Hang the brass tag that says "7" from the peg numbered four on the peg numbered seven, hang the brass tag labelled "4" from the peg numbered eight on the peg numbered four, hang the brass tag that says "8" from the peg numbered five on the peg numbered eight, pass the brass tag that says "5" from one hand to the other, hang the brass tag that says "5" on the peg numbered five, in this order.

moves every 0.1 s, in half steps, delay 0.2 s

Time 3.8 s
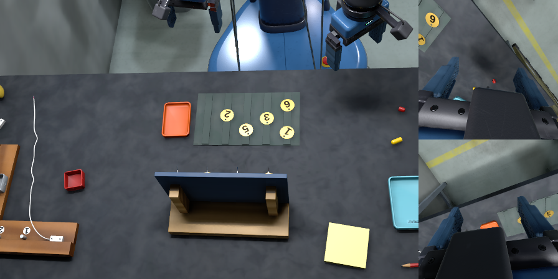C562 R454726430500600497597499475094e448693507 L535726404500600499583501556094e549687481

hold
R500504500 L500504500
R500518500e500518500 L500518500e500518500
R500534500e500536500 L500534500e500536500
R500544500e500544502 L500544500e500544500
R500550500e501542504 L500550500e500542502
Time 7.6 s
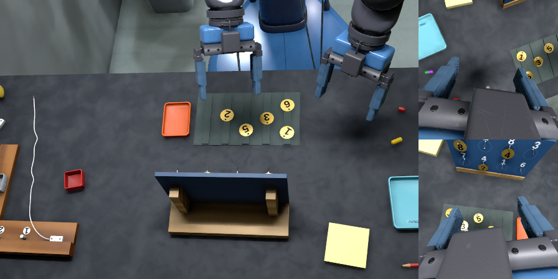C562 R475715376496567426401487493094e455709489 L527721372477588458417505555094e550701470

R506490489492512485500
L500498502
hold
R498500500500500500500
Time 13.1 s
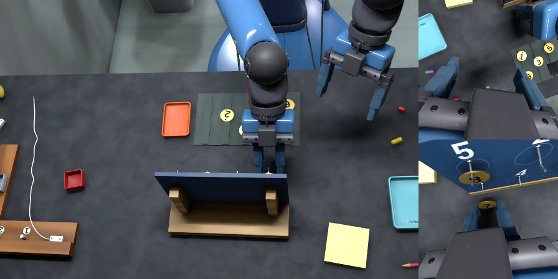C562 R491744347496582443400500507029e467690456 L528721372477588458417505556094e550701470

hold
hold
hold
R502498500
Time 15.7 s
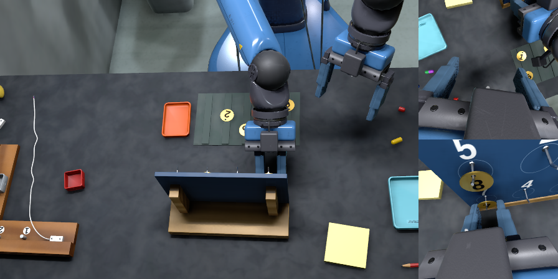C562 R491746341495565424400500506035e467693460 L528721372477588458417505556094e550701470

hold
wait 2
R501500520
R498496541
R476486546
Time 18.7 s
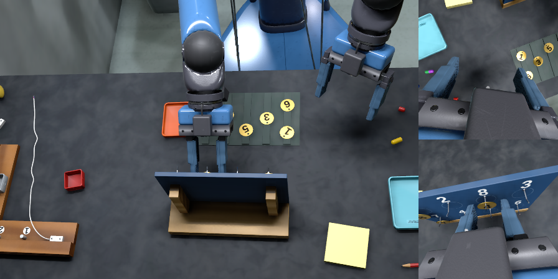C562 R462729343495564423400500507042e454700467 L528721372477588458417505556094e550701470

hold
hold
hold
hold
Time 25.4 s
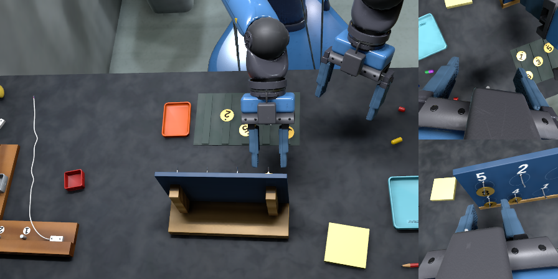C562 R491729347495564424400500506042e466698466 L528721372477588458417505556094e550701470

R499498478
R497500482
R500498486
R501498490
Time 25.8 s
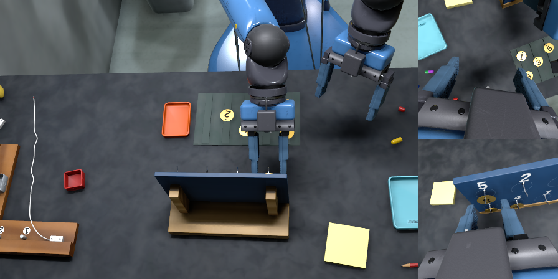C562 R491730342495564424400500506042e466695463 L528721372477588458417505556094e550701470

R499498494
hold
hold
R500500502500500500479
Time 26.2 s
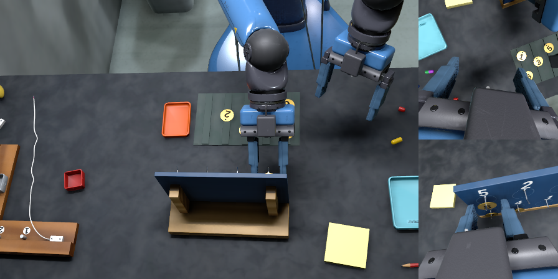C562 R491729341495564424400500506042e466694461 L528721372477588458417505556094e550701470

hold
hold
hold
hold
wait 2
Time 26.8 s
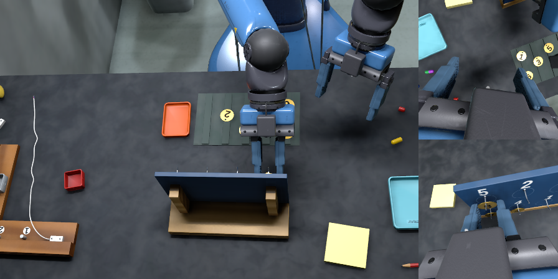C562 R491730341495564424400500506029e466694461 L528721372477588458417505556094e550701470

hold
R501498504514500500500
R501496508530500498500
R501498508534500497500
R499498510532500497500
R499496510520500499500
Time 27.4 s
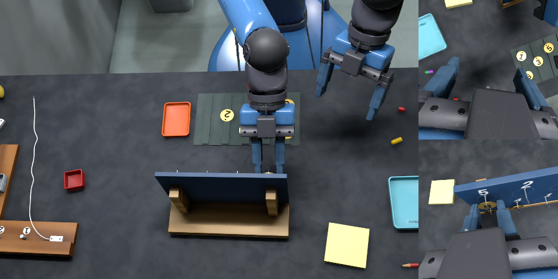C562 R491729342496575433400501506029e467689456 L528721372477588458417505556094e550701470

R501494508
R501494508502500500500
R499494510
R499494510
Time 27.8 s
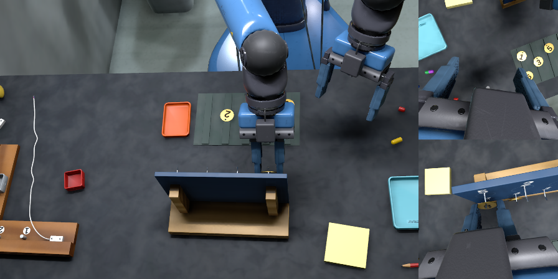C562 R491729344497582443400500506029e468687453 L528721372477588458417505556094e550701470

R499494510
R490490516
R475488522
R446492518
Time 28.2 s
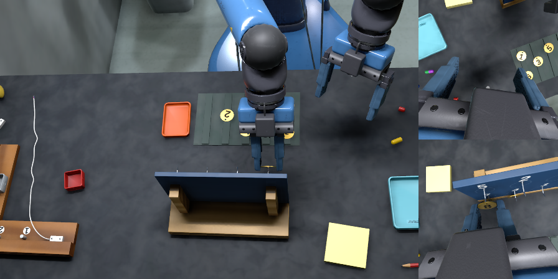C562 R491727346497582443400501506029e467689455 L528721372477588458417505556094e550701470

R421498512
R410500505
R411500503
R427502501
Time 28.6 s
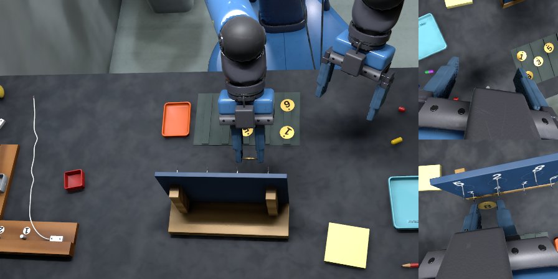C562 R477726350497582443400501506029e460694459 L528721372477588458417505556094e550701470

R447504498
R473506492
R492506489
R499504492
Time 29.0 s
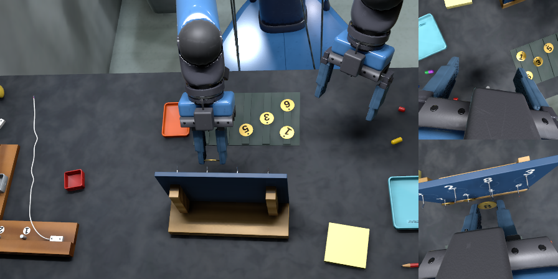C562 R463727349497582443400501506029e454695460 L527721372477588458417505556094e550701470

hold
R500498500
hold
hold
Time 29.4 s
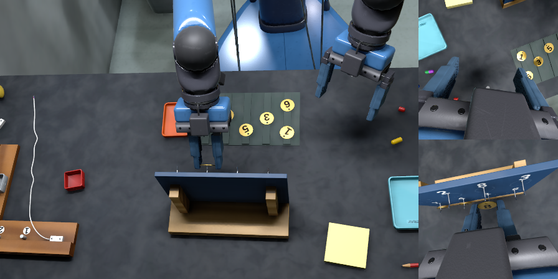C562 R462727348497582443400501506029e454694459 L527721372477588458417505556094e550701470

hold
R502500498
hold
R500502498
R499502496
R499502494
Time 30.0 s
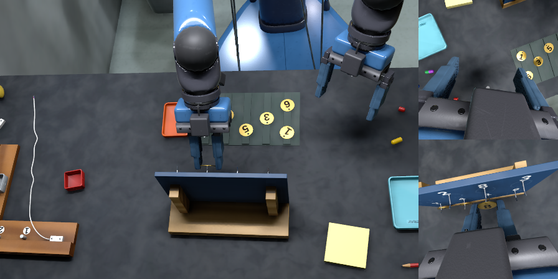C562 R463728348497582443400501506029e455694459 L528721372477588458417505556094e550701470

R499502496
R499504496
R499504494498500500500
R499502494496500501500
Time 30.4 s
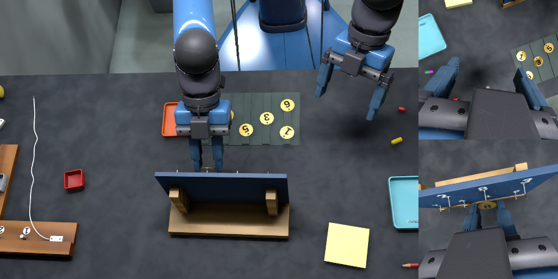C562 R462728346497582443400501506029e455693458 L528721372477588458417505556094e550701470

R499502494492500501500
R501502492484500500500
R501502490474500502500
R499500490470500502500
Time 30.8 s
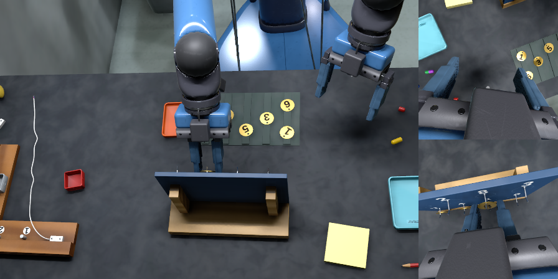C562 R462729345496579439400500506029e455695459 L528721372477588458417505556094e550701470

R499500492470500502500
R499500496482500501500
R500498500
hold
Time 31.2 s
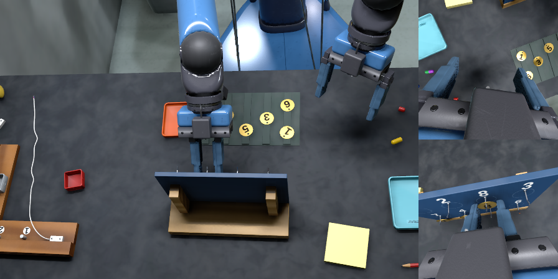C562 R462730343495565424400500506029e454699466 L528721372477588458417505556094e550701470

R500500500500500500500
hold
R500500500500500500513
hold
hold
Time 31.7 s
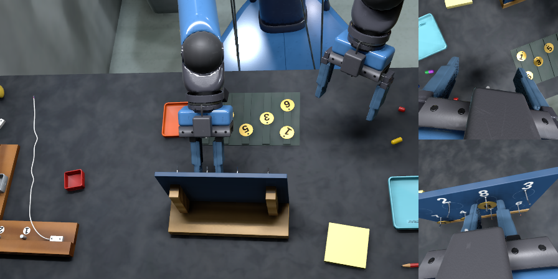C562 R462729343496565424400500506029e454699466 L528721372477588458417505556094e550701470

hold
hold
hold
R500498516 L482508503500500500460
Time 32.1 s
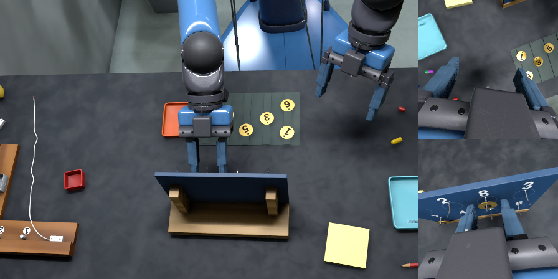C562 R462729343496565424400500506042e454699466 L528721372477588458417505556094e550701470

R501498534 L462516504500502502460
R499500547504500499500 L440526507500504502460
R494498553510502497500 L420532508500504502500
R480496559525504490500 L412538509501504504460
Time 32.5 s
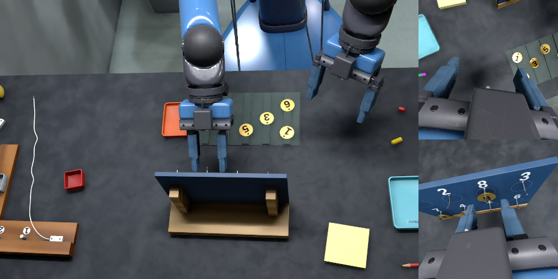C562 R462729349496566425400501506042e454702471 L520725373475588458418504557086e548702471

R467496563540502484500 L410538507501504504466
R471494553536500485500 L408540507501506504500
R481494535527498490500 L408540507501506504500
R490496518515498494500 L410538509501506504500
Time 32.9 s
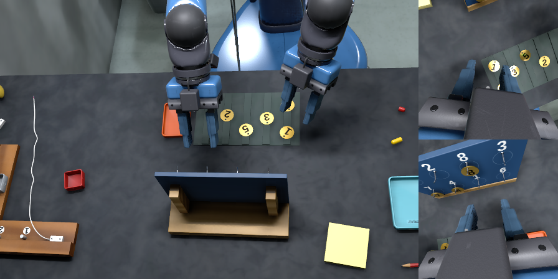C562 R457728362501581441401508509042e451703473 L500734374472587460420501560038e541701472

L412538509501506504500
R500500502 L425540509501506504500
L440540507
L466536503498502502500
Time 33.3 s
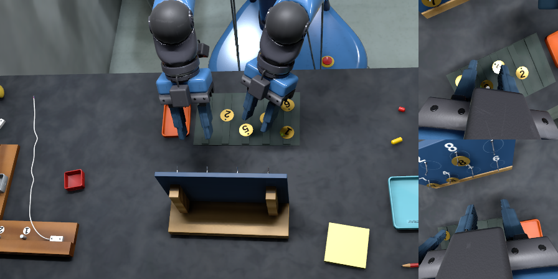C562 R456728364504584447401511509042e450703471 L481743376468587462423499563038e534699470

L488532502
L500520502
hold
L502500500
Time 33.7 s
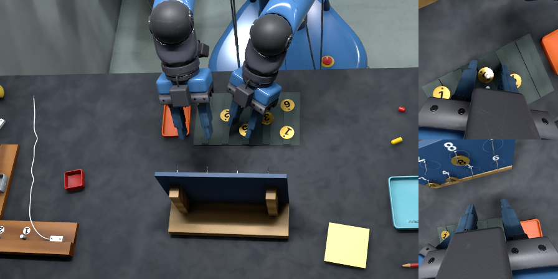C562 R456728364504585447401511509042e450703471 L476750377467586462423499564038e532698470

hold
L500500500
L500508500
L500518500500500498500
L500520500
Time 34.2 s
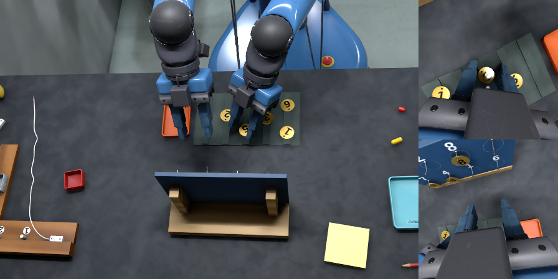C562 R456728364504585447401510509042e450703471 L476750376467586462423499564038e533698470

L500514500
L500506502
hold
hold
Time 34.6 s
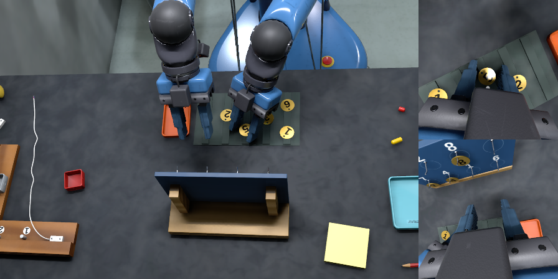C562 R456728364504584447401510509042e450703471 L476754376468586462423500564038e532698470

L500502502500500500483
hold
hold
hold
hold
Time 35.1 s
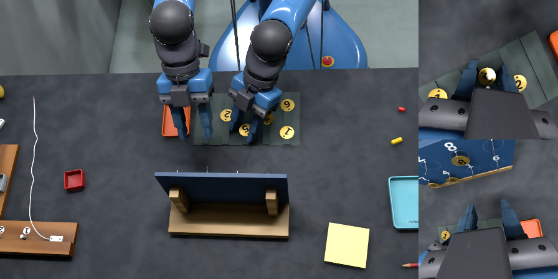C562 R456728364504584447401510509042e450703471 L476754376468586461423500564029e532698470

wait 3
R504498501504508487500 L500482500
R510496503510518470500 L500460500503498504500
R516494502516526455500 L504452497514488516500
R521492503520530446500 L506458497527478532500
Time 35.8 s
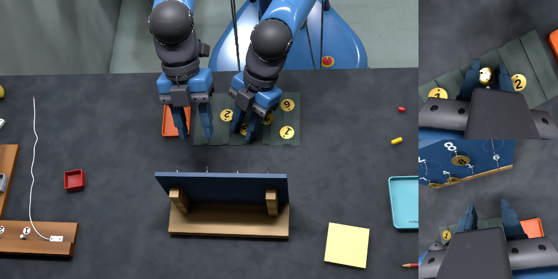C562 R457728364508585448402517513042e449702470 L476751377467586461423499564029e533698470

R521492503524532444500 L508468497535472543500
R523492503526534444500 L509478495537468547500
R523492503528534443500 L509482495539466549500
R521490503528534445500 L509480495541466549500
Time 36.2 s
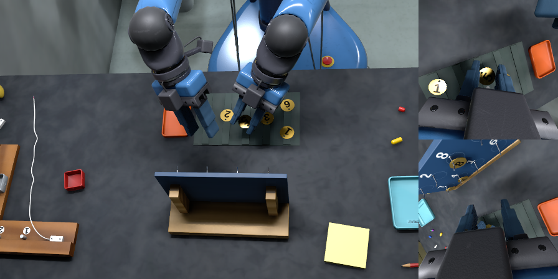C562 R461726365531585458423549540042e445699466 L478743376451583472417467546029e537697466

R519488503531534447500 L511480494543466548500
R519488503533532447500 L511480494543466548500
R519486503535530448500 L511478492543468546500
R519486503537530450500 L511478492545468546500
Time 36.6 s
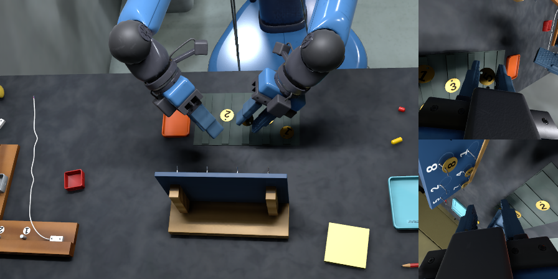C562 R466724365555576465461561569042e442697463 L480739375429568481430429507029e543696463

R519488503539530450500 L513478492545468546500
R518488501541530450500 L513480492545468546500
R518486501541526450500 L513478490545470548500
R516486502543524449500 L515478490545470548500
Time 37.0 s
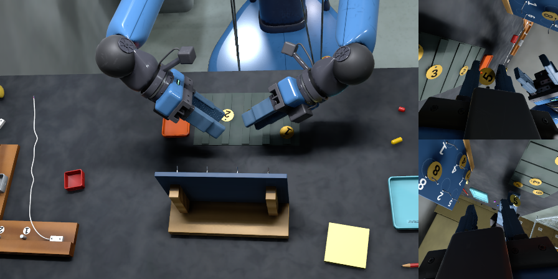C562 R470722366574560470501544590042e439696462 L483734373413546481462414465029e547696462

R514486500543524451500 L515478490543472548500
R514484500545522451500 L514478488543472548500
R516484502545520451500 L516478488544474550500
R514484500545518451500 L517480489541476549500
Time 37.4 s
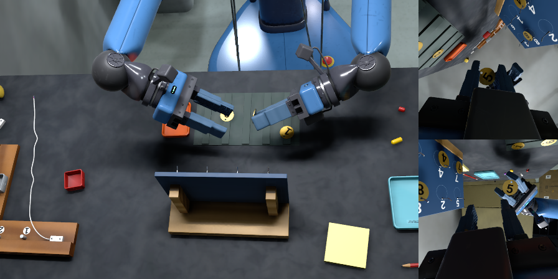C562 R474719366588538471530506595042e437696462 L486730370406520472504427432029e550698464

R514486500545516449500 L515484492536480539500
R514486500545514449500 L511486492526484528500
R520494501540512456500 L505492495512492516500
R529502502533510465500 L502498500503498506500
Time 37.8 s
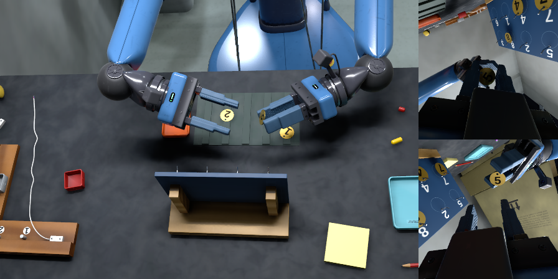C562 R477715366594514468535460585042e437697463 L489725368409500459537456418029e551700468

R533510503519506479500 L500498500
R531514504
R520510501
hold
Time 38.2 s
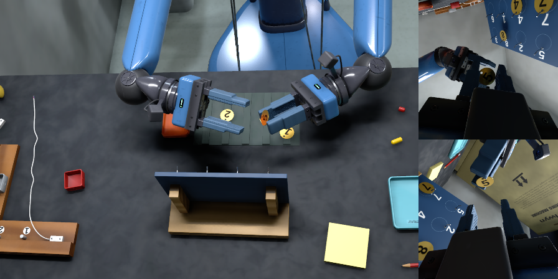C562 R483716366593500464528436572042e440698465 L490725367410497457541461417029e551700468

hold
hold
hold
R510504503502502500500
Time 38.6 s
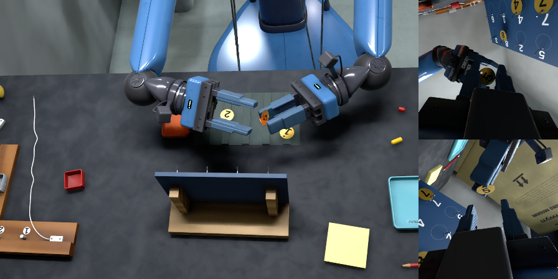C562 R485717366593500463528437572042e441698464 L489725367410497457541461417029e551700468

R519510505
R521512505502502502500
R519510503
R514506502
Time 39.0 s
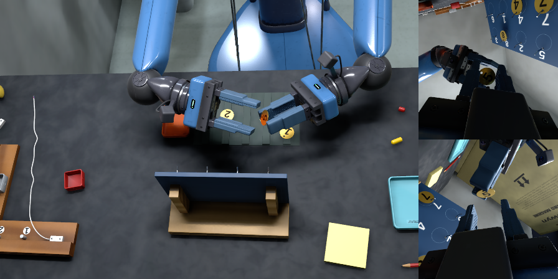C562 R487719367593500463529436571042e442699466 L489725367410497457541461417029e551700468

R510506501
hold
hold
R500498500500500500479
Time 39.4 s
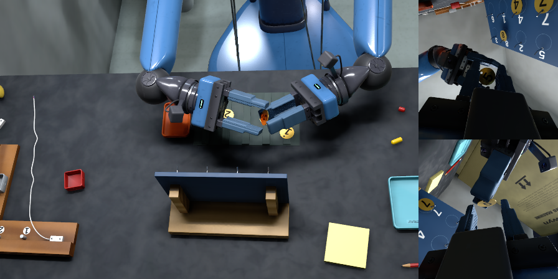C562 R490721367593501462530436571042e443699466 L489725367410497457541461417029e551700468

hold
hold
hold
hold
hold
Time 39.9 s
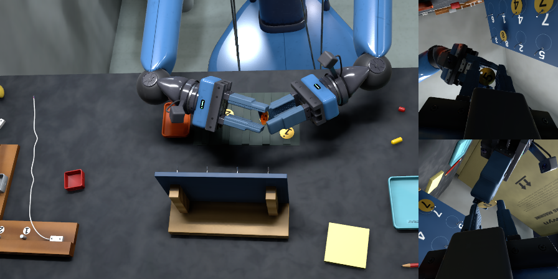C562 R490720367593501462530436571029e443699466 L489725367410497457541461417029e551700468

hold
hold
L500500500500500500512
hold
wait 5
